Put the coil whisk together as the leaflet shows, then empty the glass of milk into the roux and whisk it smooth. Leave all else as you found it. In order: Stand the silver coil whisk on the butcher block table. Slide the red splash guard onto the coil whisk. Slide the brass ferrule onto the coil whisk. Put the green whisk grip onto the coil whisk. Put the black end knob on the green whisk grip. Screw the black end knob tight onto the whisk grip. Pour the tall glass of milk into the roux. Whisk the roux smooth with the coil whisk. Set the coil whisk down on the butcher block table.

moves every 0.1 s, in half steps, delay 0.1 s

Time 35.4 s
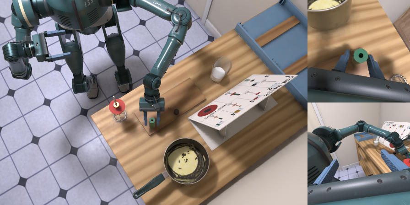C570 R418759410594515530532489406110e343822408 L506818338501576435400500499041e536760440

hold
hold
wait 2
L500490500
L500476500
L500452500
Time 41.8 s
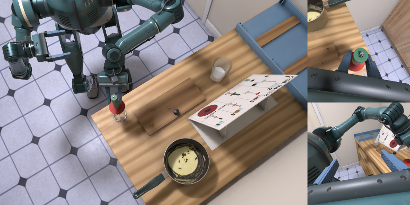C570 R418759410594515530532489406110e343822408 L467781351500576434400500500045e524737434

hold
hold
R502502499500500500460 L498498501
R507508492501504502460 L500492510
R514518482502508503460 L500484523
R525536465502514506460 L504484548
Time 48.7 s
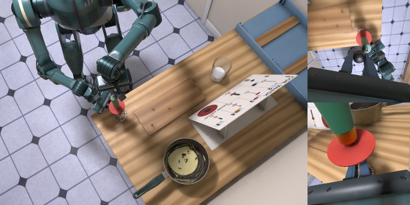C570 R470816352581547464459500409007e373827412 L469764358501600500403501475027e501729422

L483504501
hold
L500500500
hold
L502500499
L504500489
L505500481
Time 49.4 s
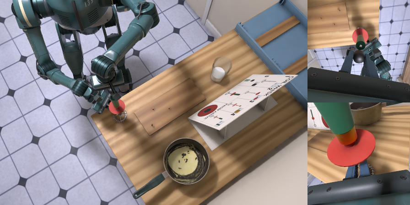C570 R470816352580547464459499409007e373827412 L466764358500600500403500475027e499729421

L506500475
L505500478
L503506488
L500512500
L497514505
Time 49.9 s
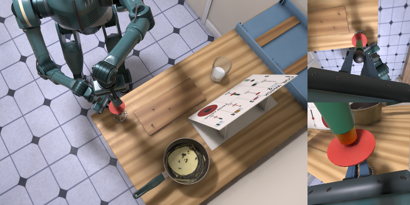C570 R470816352580547464459500409007e373827412 L467764353500600500403500475027e494730419

L497514505
L498512504
L501510502
L502510499
L500508497
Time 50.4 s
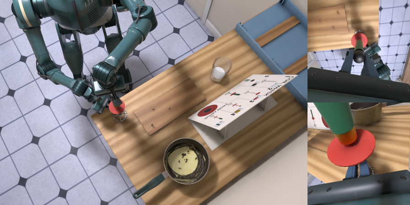C570 R470816353580547464459499409007e373827412 L467768354500600500403500475027e497731419

hold
hold
hold
L502504499502508499500
L500504500500544500500e499496498
L500504500501586502500
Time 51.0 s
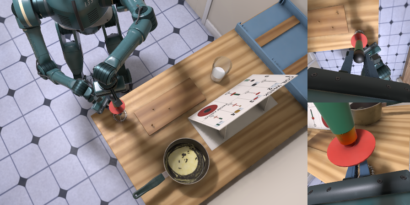C570 R471816353580547464459499409007e373827412 L467768354500600500403500477027e497731419

L500504500501606502500
L499504498501610502500
L499504498502610503500
L499504498504610502500
L500504500502610503500
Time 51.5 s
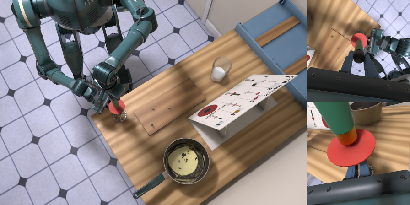C570 R470816353581547464459500409007e373827412 L467768354501600500422501562027e498733418

L498504501502610503500
L498504501504610502500
L498502501504610502500
L498502501504610502500
L500502503504610502500
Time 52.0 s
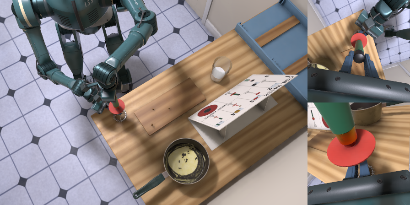C570 R470816353581546464459500409007e373827412 L467768353501600499512501599027e498736417

L498502504504610502500
L500502503504608502500e498502497
L500502503506610501500
L500502503504610499500
L500502503503610500500
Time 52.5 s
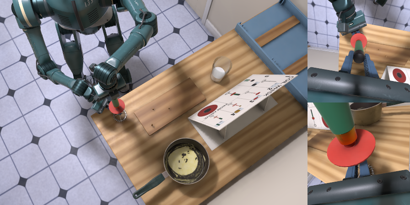C570 R470816353581547463459499409007e373827412 L467768353500600499591500542027e498737417

L501502502503602500500
L501502502503564500500
L500502503503524500500
L500502503
hold
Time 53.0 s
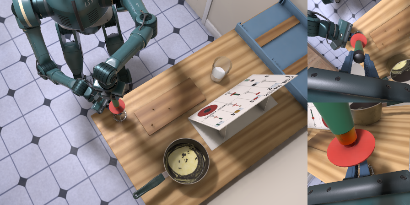C570 R470816353580547463459499409007e373827412 L467769353500600499597500475027e499738416

L501502502503500500513
hold
hold
hold
L499500498500494500500
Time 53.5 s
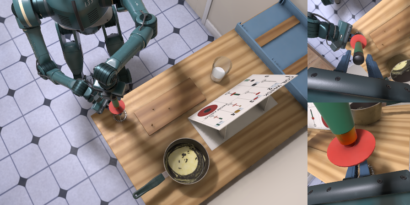C570 R470816353580547464459500409007e373827412 L467769354500600500597500475040e498739416

L499500498499454498500
L500502500499412498500
L500502500499394498500
L500500500499390498500
L500500500499388498500
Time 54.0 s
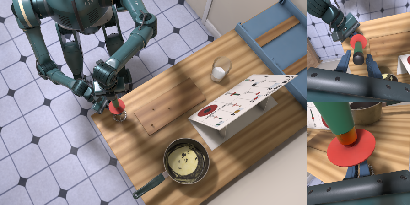C570 R470816353580547464459500409007e373827412 L467769353500600500596500528040e498738416

L500500500499388498500e499488506
L500500500499388498500
L500500500499388498500
L500500500499388498500
L500500500499390498500
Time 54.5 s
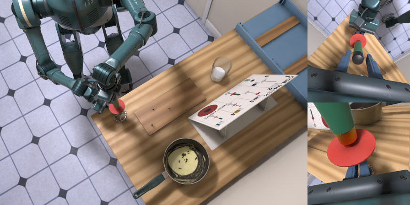C570 R470816353580547464459500409007e373827412 L466769354501600500523499597040e498736417

L500500500499390498500
L500500500499388498500
L500500500499388498500
L500502500499388498500e498486507
L500500500499388498500
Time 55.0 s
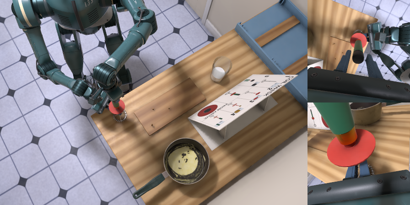C570 R470816353580547464459500409007e373827412 L467769354500600501428500569040e498734418

L500500500499390498500
L500500497498390497500
L500502500499388498500
L500500500499388498500
L502500499499388498500
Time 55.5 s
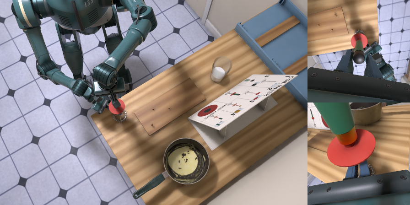C570 R470816353580547464459500409007e373827412 L467769354500600500408500462040e497731419

L500500500499390498500
L500500500499390498500
L500500500500388497500
L500500500500388497500e489484506
L500500500499388498500
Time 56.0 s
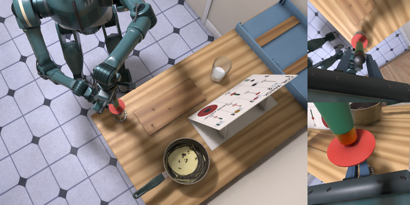C570 R470816353580547464459500409007e373827412 L467769354500600501476501403040e496729420

L500500500499390498500
L500500500499390498500
L500502500499396498500
L500500500499434498500
hold
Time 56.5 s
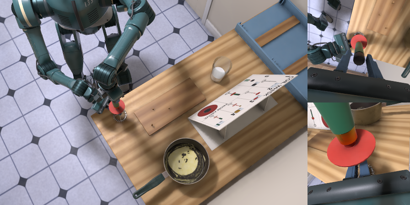C570 R470816353580547464459500409007e373827412 L467769354500600500570500429040e494725422

hold
L500502500500500500460
hold
hold
L500500500
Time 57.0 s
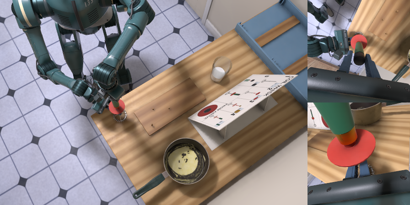C570 R470816353580547464459500409007e373827412 L467769354500600500578500437028e494725422

L500500500500508500500
L500500500501548502500
L500500500501588502500
L500500500501608502500
L498500501502612503500
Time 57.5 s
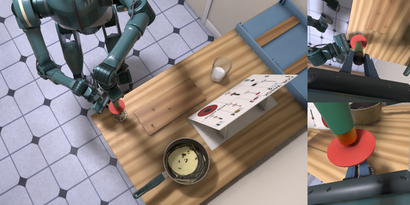C570 R470816353580547464459499409007e373827412 L467769353500600500552500415026e495726421

L498500501504612502500
L500500503504610502500
L500500503504610502500
L501500502504612502500e500506497
L501498502503612500500
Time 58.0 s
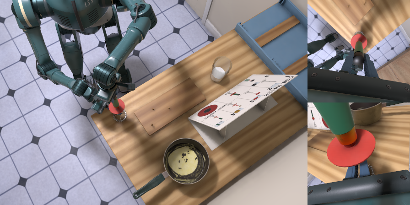C570 R470816353581547463459499409007e373827412 L467769353500600500444500417026e496730420

L500498503503612500500
L500498503504612502500
L501498502502610503500
L500498500501610502500
L498498501501612502500
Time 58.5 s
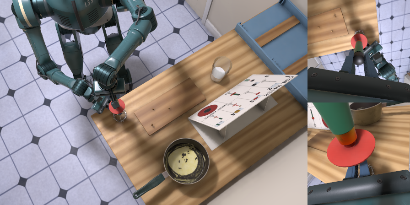C570 R470816353580547463459499409007e373827412 L467769353500600500400500497026e497732419

L498498501502612503500
L500498500502612503500
L501498502502612503500
L500498503502612503500
L500498503504610502500
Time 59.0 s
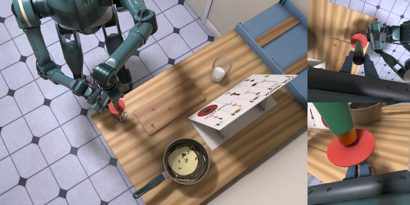C570 R470816352580547464459499409007e373826412 L467769353501600500448501585026e498735418

L501498502504612502500e496502498
L501498502504612502500
L501498502504610502500
L501498502504612502500
L501496502503612500500
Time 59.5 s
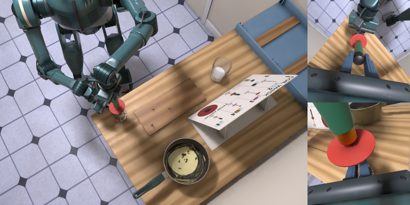C570 R470816353580547464459500409007e373827412 L467769353500600500547500588026e499736417

L498496501503612500500
L500498500503610500500
L500498500501610502500
L501498502501604502500
L500496503501566502500
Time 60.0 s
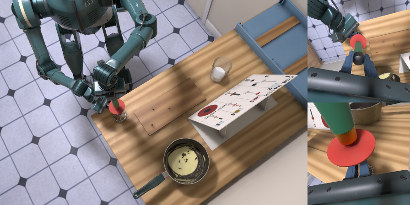C570 R470816352580547464459500409007e373827412 L467769353500600500600500494026e498739416

L498496501
L498496501500504500500
hold
hold
L500498500
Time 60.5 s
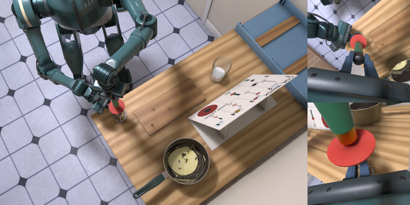C570 R470816352580547464459500409007e373827412 L467769354501600500597499474026e498739416

hold
L500496500
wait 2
L498496501500500500514
hold
L500496500
hold
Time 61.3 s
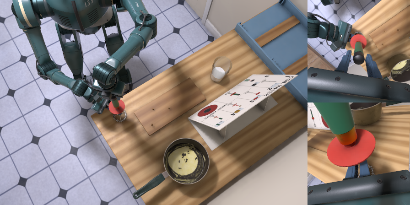C570 R470816352580547464459499409007e373827412 L467768354501600500597499474040e498739416

L500502500500474500500
L500504500500430500500
L500502500499400498500
L500500500499390498500e501488504
L500500500499390498500
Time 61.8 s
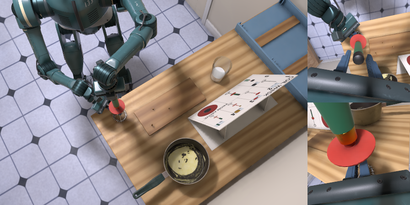C570 R470816352580547464459499409007e373827412 L467769354501600500596499528040e498738416

L500500500499388498500
L500502500499388498500
L500500500499390498500
L500500500499388498500
L500500500499388498500
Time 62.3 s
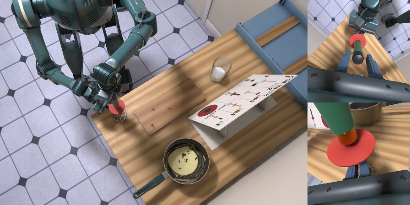C570 R470816352580547464459499409007e373827412 L467769354501600501524499597040e498736417

L500500500499390498500
L500500500499390498500e498488507
L500500500499388498500
L500500500499388498500
L500502500499388498500
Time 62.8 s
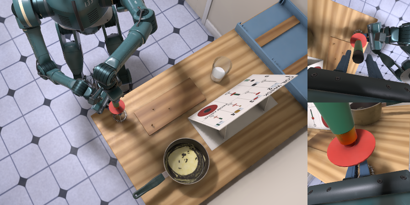C570 R470816352580547464459499409007e373827412 L467769354500600501428500569040e497734418

L500500500498390497500
L502500499498388497500
L500500500499388498500
L500500500499388498500
L500500500499390498500
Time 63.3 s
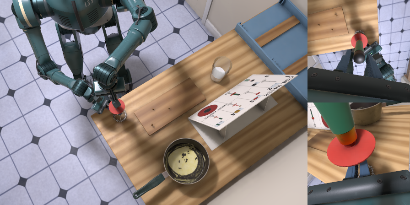C570 R470816352580547464459499409007e373827412 L467769354500600500404501472040e497732419

L500500500499390498500e494484505
L500500500499388498500
L500500500499388498500
L500500500499390498500
L500500500499388498500
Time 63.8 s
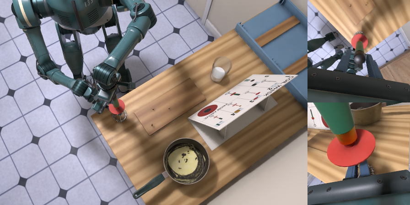C570 R470816352580547464459499409007e373827412 L467769354500600500476500403040e496729420

L500500500499388498500
L500500500499388498500
L502500499499390498500
L502500499499414498500
L500500500500458500500
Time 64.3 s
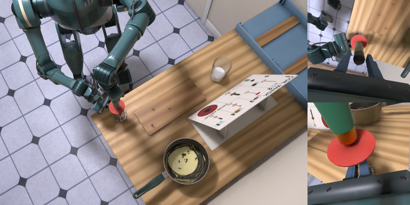C570 R470816352580547464459499409007e373827412 L467769353500600500570500429040e495726421

hold
hold
L500500500500500500460
hold
hold
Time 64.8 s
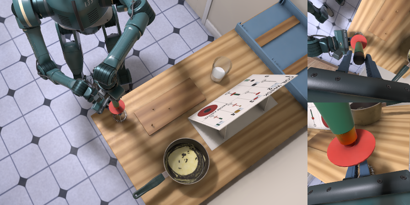C570 R470816352580547464459499409007e373827412 L467769353500600500578500437031e494725422

hold
hold
hold
L500500500500526500500
L500500500501570502500
L500500500501600502500e502506496
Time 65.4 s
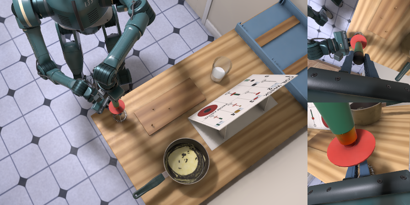C570 R470816352580547463459499409007e373827412 L467769353500600500568500426027e494726422

L498500501502610503500
L498500501502612503500
L498500501504612502500
L500500503504612502500
L500500503504612502500
